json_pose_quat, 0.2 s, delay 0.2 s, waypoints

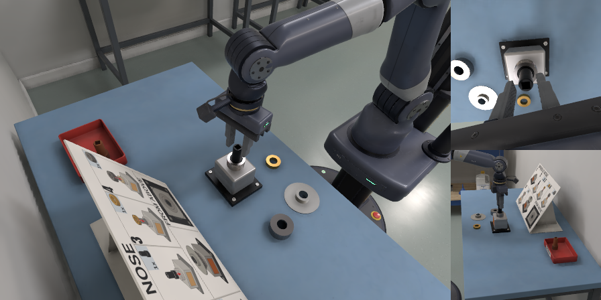R 541 -130 142, 0 0 -100, 18 -98 0, 33. Camera 837 156 612, -43 -48 -76, -78 62 6
{"arm": {"position": [0.541, -0.130, 0.142], "rotation": [0.001, 0.996, 0.092, 0.001], "gripper": 0.033}}

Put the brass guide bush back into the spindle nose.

{"arm": {"position": [0.534, -0.129, 0.163], "rotation": [0.001, 0.993, 0.122, 0.001]}}
